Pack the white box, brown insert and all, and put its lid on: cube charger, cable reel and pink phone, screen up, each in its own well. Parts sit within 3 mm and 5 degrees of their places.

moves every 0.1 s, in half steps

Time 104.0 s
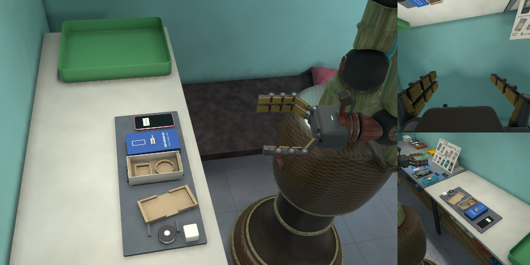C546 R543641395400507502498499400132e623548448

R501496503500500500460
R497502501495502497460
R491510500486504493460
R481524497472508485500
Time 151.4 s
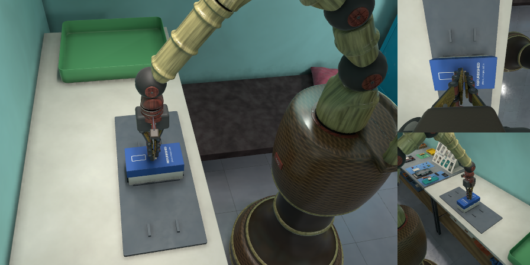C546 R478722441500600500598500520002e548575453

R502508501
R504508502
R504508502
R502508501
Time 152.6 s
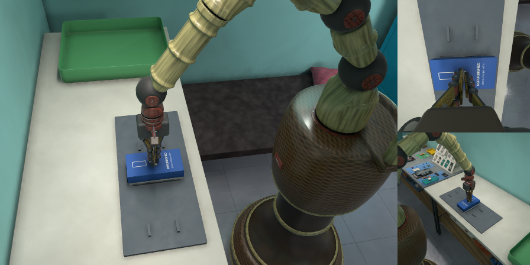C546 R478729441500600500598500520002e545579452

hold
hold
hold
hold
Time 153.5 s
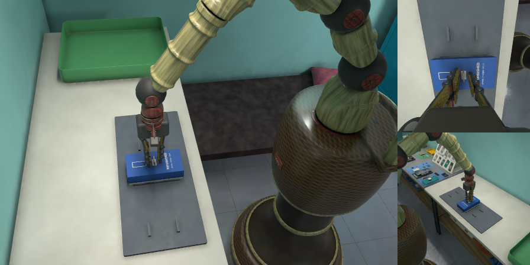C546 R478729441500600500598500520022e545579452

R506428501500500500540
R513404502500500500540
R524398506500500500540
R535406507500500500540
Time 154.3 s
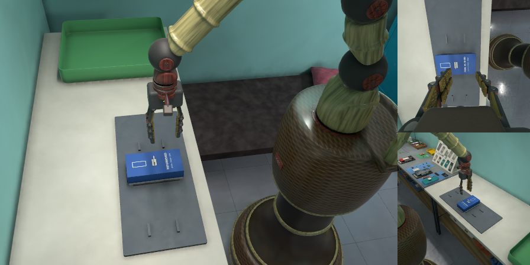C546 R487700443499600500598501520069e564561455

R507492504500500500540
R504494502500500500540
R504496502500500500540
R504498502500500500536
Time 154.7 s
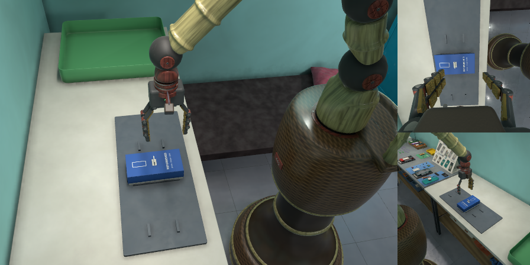C546 R488700443499600500598501520104e565560455

hold
hold
hold
hold
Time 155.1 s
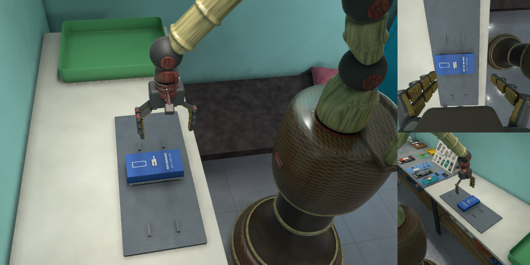C546 R488700443500600500598500520132e565560455

hold
hold
hold
hold
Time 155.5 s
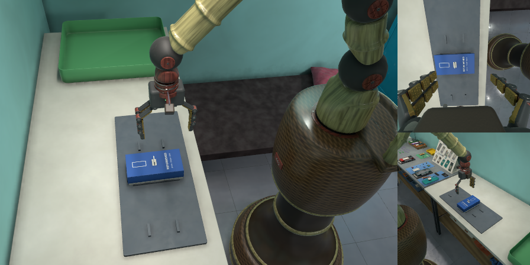C546 R488700443500600500598500520132e565560455

hold
hold
hold
hold
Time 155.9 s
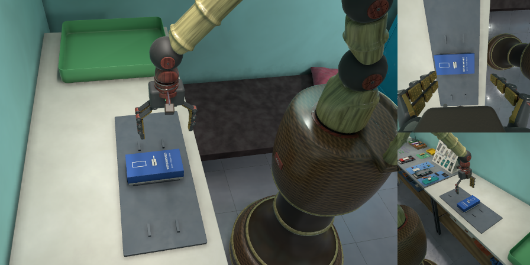C546 R488700443500600500598500520132e565560455

done
